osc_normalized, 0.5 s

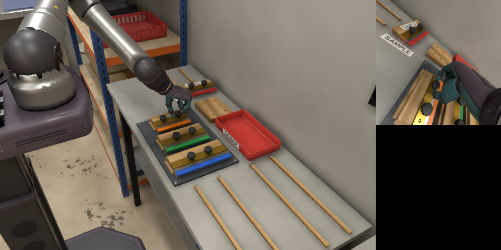R 467 102 904, 0 0 -100, 100 0 0, 18, tips 13 23 124, 19 68 125, 7 45 69, -10 42 62, -21 41 56. Base. Camera 76 -731 1552, 36 71 -61, 89 -46 0

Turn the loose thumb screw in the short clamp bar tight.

[0.000, 0.000, 0.000, 0.000, 0.000, 0.000, 1.00, 0.010, 0.107, -0.008, 0.006, -0.105, -0.018, 0.000, 0.000, 0.000, 0.000, 0.000, 0.000, 0.000, 0.000, 0.000, 0.000, 0.000, 0.000]
